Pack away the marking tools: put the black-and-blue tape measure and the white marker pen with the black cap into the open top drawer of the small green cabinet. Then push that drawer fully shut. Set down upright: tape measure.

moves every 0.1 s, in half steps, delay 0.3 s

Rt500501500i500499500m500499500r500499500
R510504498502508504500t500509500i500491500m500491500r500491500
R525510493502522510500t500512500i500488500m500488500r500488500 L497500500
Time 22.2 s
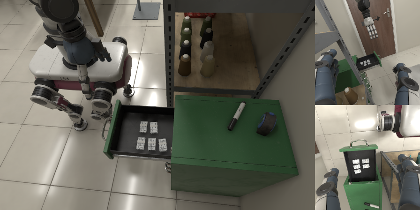C558 R445609350500600500512500599126t500425645i523574647m500574647r477574647e465476369 L484603454476507403411537525126t500576645i523426647m500426647r477426647e485528544

R542516486502534515500t500511499i500489499m500489499r500489499 L494500500
R553518482505540518500t500508499i500490499m500490499r500490499e414510323 L492500501
R560520481508546518500t500507500i500489500m500489500r500489500e418544332 L490500499
R564522482513552522500t500506500i500488500m500488500r500488500e442566372 L489500501
R568524480516556525500t500507500i500495500m500495500r500495500e467580407 L486500504
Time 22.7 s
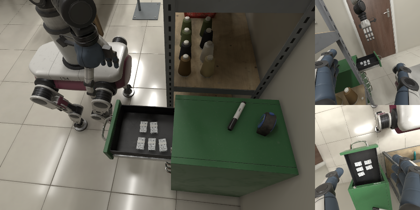C558 R455612347489599505538500593101t500438645i523558646m500558646r477558646e453475343 L483603454476507403411537525126t500576645i523426647m500426647r477426647e485528544

R571526477518558522500t500507500i500495500m500495500r500495500e478586428 L485500502e498498506
R569526476520560520500t500508499e488586444 L482500503e496500507
R569528476522560517500t500501500i500497500m500497500r500497500 L480500504
R571528477522558514500t500513500i500490500m500490500r500490500 L480500504
R569528476525558511500t500504500i500499500m500499500r500499500 L480500501
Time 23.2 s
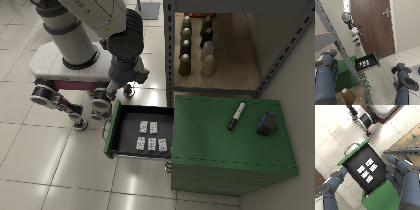C558 R471618343477594526576500565084t500446645i523548647m500548647r477548647e445495318 L479603455476507403411537525126t500576645i523426647m500426647r477426647e484528546

R568528474526560507500t500512500i500495500m500495500r500495500 L479500503
R568530474527560505500t500499500i500504500m500504500r500504500 L479500503
R568530477527560503500 L482500503
R568530477527560500500 L482500503
R565530477525560496500 L485500502
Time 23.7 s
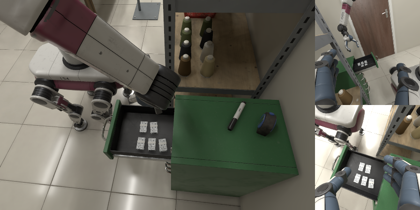C558 R492626337493580559599501511072t500455645i523544647m500544647r477544647e444517312 L473603456476507403411537525126t500576645i523426647m500426647r477426647e482528548

R564530479525558493500 L487500502
R558528482524554491500 L490500502
R547522486518544492500 L493502502
R534516492512530492500 L494502500
R517510499505516494500 L497500500
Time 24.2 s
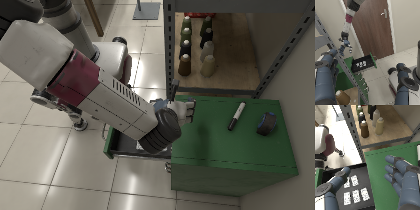C558 R508632332527565571593501464077t500452645i523547647m500547647r477547647e442536311 L470603456476507403411537525126t500576645i523426647m500426647r477426647e481529550

R504506501501506498500
hold
hold
hold
hold
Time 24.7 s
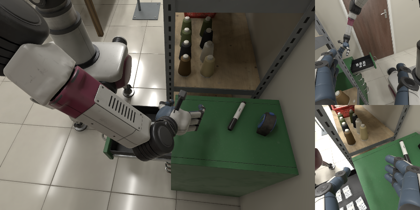C558 R513634331539560570587500451077t500452645i523547647m500547647r477547647e441540311 L469603456476507403411537525126t500576645i523426647m500426647r477426647e481529550

R502498501 L500502500
L500504500
Re495498493 L500508500e495514512
R500498500 L500512500e493524520
L500516500e494526519
Re496496486 L500518500500500500500e497526516
Re495498485 L497520500e500532516
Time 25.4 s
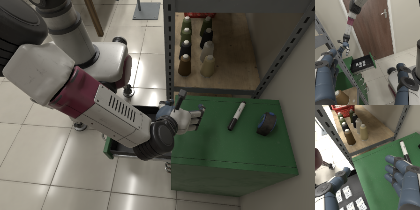C558 R513634331539560570587500451077t500452645i523547647m500547647r477547647e440540310 L469606456476507403411537525126t500576645i523426647m500426647r477426647e481532552

Re492500482 L500526500e501536517
Re490500481 L503528500e501538517
R500496500e489502479 L500530500e502540515
Re487504478 L499532502500500503500e504542517
Re487506478 L500534500e504546517
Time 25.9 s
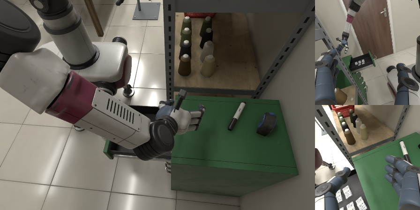C558 R513634331539560570587500451077t500452645i523547647m500547647r477547647e439540306 L469612456476507403411537525126t500576645i523426647m500426647r477426647e480541556

R501498498e486508480 L500536500e505548518
Re483512480 L500536500e507548517
Re480516480 L500538500e507550517
Re477518480 L500540500e507552517
Re476522482 L500540500e507552517
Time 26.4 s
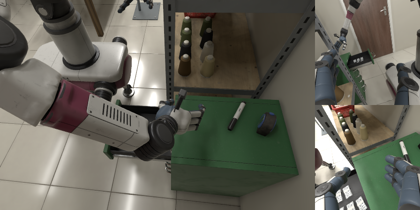C558 R513633331539560570587500451077t500452645i523547647m500547647r477547647e435542300 L469621456475507403410536525126t500576645i523426647m500426647r477426647e482553560

Re472528483 L500538500e507552517
Re469534484 L500538500e507550517
R500500500e467542487 L500538500e507550517
Re464550490 L500536500e507548514
Re463558491 L500534500e505546512
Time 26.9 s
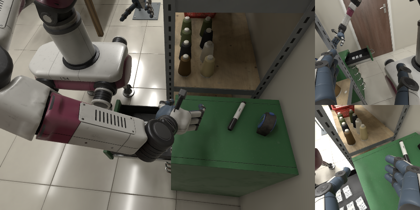C558 R513633331539560570587500451077t500452645i523547647m500547647r477547647e428549295 L469632456475507403410536525126t500576645i523426647m500426647r477426647e484568564

R500498500e461566495 L500532500e504542511
R499502502e464572498 L500530500e502540510
Re467572501 L500528500e502538510
Re476566503 L502526501e501534508
Re483554504 L500524500e502530507
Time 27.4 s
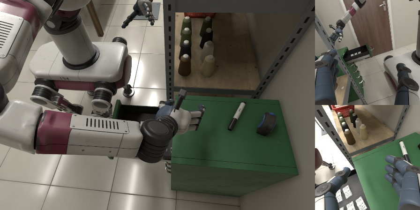C558 R513634331539560570587500451077t500452645i523547647m500547647r477547647e418565293 L469642456475507403410536525126t500576645i523426647m500426647r477426647e485579568

R500500500e490538502 L500520500500500497500e500526506
Re493528502 L500518500e499522504
R500502500e496522502 L501514498e499518504
Re497514500 L500510500e497514503
L500508500e497510503
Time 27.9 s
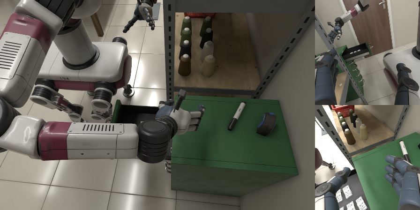C558 R513634331539560570587500451077t500452645i523547647m500547647r477547647e413579294 L469647456475507403411537525126t500576645i523426647m500426647r477426647e485587569

hold
L500502500
hold
hold
R521502494499502502500
R546502487499504502500
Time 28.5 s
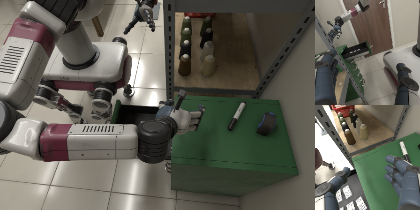C558 R513633331539560570587500451077t500452645i523547647m500547647r477547647e413581294 L469648456475507403411537525126t500576645i523426647m500426647r477426647e485589570

R572502478497506500500e582438492
R588502473497510500500e593446497 L500500500
R597504471499510502500e600466505
R600504471499510502500e600480511
R600504474497512500500e597484516
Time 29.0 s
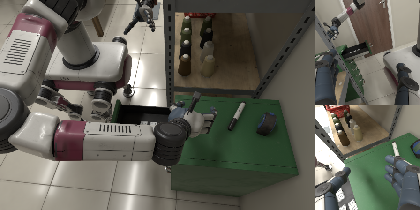C558 R529634326542562567585500447077t500452645i523547647m500547647r477547647e429570293 L469648456476507403411537525126t500576645i523426647m500426647r477426647e485589570

R602504472497512500500
R602502469497512500500
R599500470497512500500
R596502470496510502500
R590502473496510502500
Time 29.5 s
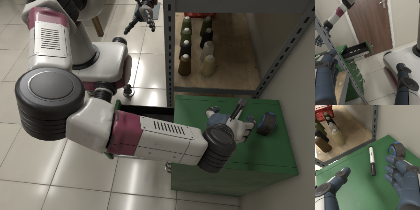C558 R556635319547563562580500440077t500452645i523547647m500547647r477547647e455566298 L469648456476507403411537525126t500576645i523426647m500426647r477426647e485589570

R571502477497510500500
R550500483
R526500488
hold
R501498498500502500500
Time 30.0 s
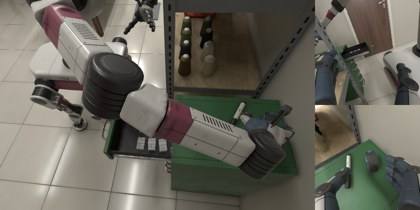C558 R574635314550564558576500435077t500452645i523547647m500547647r477547647e476571309 L469648456476507403411537525126t500576645i523426647m500426647r477426647e485589570

hold
hold
hold
hold
R508520509t500508500i500492500m500492500r500492500
R518538519t500512500i500488500m500488500r500488500
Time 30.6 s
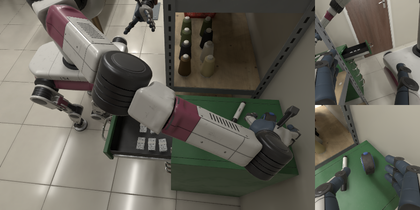C558 R576635313550564558575500434077t500452645i523547647m500547647r477547647e477572310 L469648456475507403411537525126t500576645i523426647m500426647r477426647e485589570

R524552527500502500500i500488500m500488500r500488500
R527552529t500511499i500488500m500488500r500488500
R524548527498502499500t500512499i500488500m500488500r500488500
R520540520t500512500i500488500m500488500r500488500
R511522512t500512500i500488500m500488500r500488500
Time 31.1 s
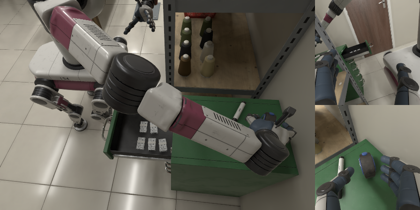C558 R580644318551564557575500434053t500463645i523534647m500534647r477534647e483578315 L469648456475507403411537525126t500576645i523426647m500426647r477426647e485589570

Rt500504499i500498499m500498499r500498499
R500502500t500511496i500495498m500495498r500494498
Rt500522490i500491496m500491496r500489495
Rt500529486i500486495m500486495r500484494
Rt500527488i500488496m500486495r500484495
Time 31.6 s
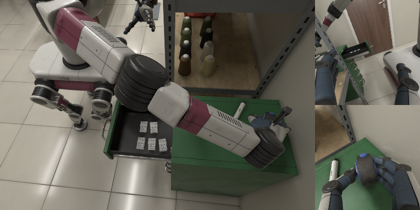C558 R583650321551564557574499433030t500474645i523522646m500522646r477524646e486582318 L469648456476507403411537525126t500576645i523426647m500426647r477426647e485589570

Rt500528488i500486496m500484495r500482495
Rt500527488
hold
hold
R500500500
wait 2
R494476500
R483454498
R459444496503502497500
R430456492507500495500
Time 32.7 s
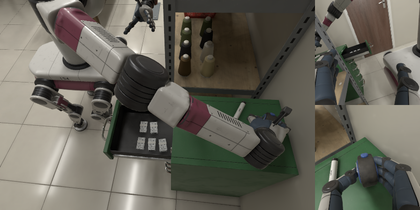C558 R582649321551565557574500433026t500477643i523520645m500521645r477523646e485580317 L469648456475507403411537525126t500576645i523426647m500426647r477426647e485589570

R407476485509500492500
R394492481509500492500
R387502483511500491500
R387504486512500492500
R388506492510504495500
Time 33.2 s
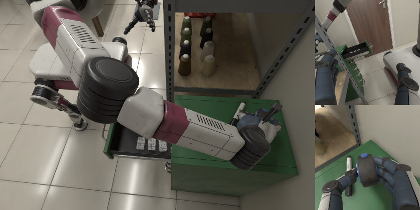C558 R567640319555560559574499432026t500477643i523520645m500521645r477522646e462570301 L469648456475507403411537525126t500576645i523426647m500426647r477426647e485589570

R387506502507508495500
R386508514503512497500
R388512524502516501500
R392514535500518503500e360528510
R393512539500520503500
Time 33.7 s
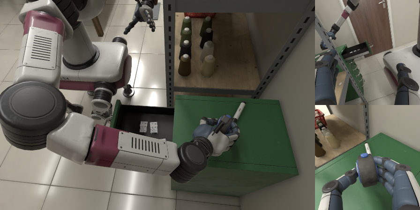C558 R537641317561552560570500428026t500477643i523520645m500521645r477522646e428573293 L469648456475507403411537525126t500576645i523426647m500426647r477426647e485589570

R392512541497522503500t500527489i500485495m500484495
R395512541497522503500
R398512541499520504500
R403512537500518503500
R423508530500514503500
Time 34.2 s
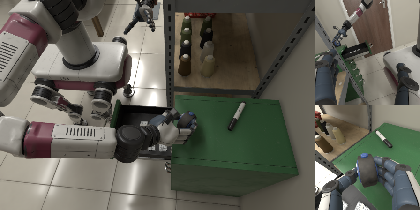C558 R508645326571554546555499416026t500477643i523519645m500521646r477522646e393576299 L469648456475507403411537525126t500576645i523426647m500426647r477426647e485589570

R446506522500510503500
R472504510
R492502503500502500500
hold
hold
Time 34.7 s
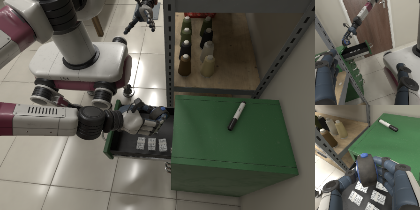C558 R488647333575556535542500409026t500477644i523519645m500520646r477522646e378571307 L469648456475507403411537525126t500576645i523426647m500426647r477426647e485589570

R498510506500508503500
R496524510499516504500
R495538517499526504500
R496546520499532507500
R494552522501536508500
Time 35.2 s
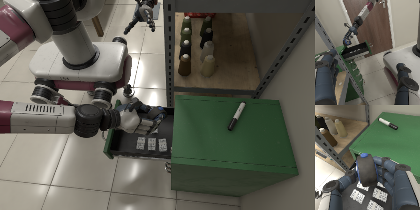C558 R487649334576557531538500407026t500477644i523519645m500520646r477522646e380569305 L469648456475507403411537525126t500576645i523426647m500426647r477426647e485589570

R496554523498538509500
R501552520498534509500
R508548512499530507500
R523538501499520504500
R532528494500510503500
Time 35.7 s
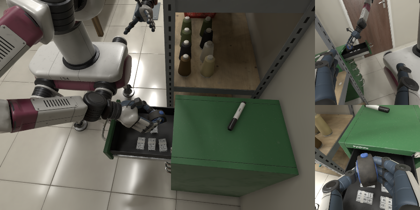C558 R487664339577563505505501400026t500477644i523519645m500520646r477522646e401571296 L469648456475507403411537525126t500576645i523426647m500426647r477426647e485589570

R536522489
R535518491
R526518491
R519518493
R515516495
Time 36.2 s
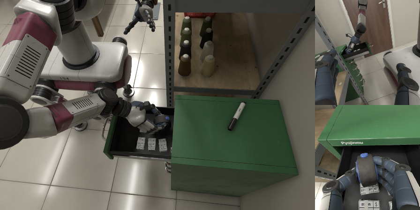C558 R494671338576565497496501400026t500477644i523519645m500520646r477522646e418578293 L469648456476507403411537525126t500576645i523426647m500426647r477426647e485589570

R511514496
R505508497
hold
hold
R500500500
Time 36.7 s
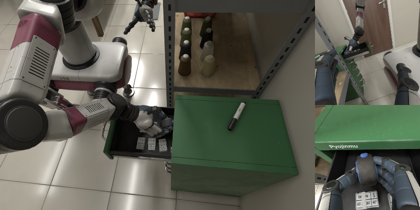C558 R498676337576565497496501400026t500476644i523519645m500520646r477522646e424580293 L469648456475507403411537525126t500576645i523426647m500426647r477426647e485589570

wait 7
Rt500526489i500486494m500485495r500485495
Rt500513496i500493498m500493498r500493498
Rt500499500i500500501m500500501r500500501
Rt500499500i500502500m500502500r500502500
Rt500498500i500503500m500503500r500503500
Rt500497500i500504500m500504500r500504500
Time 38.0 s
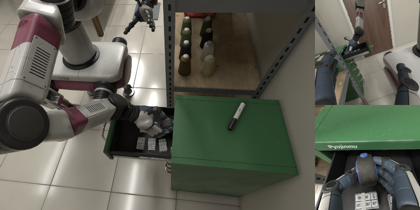C558 R498676336576565497496501400028t500475644i523519646m500521646r477523646e424580293 L469648456475507403411537525126t500576645i523426647m500426647r477426647e485589570

Rt500494500i500509500m500507500r500506500
Rt500493500i500508501m500507500
Rt500496500i500507501r500504500
hold
hold
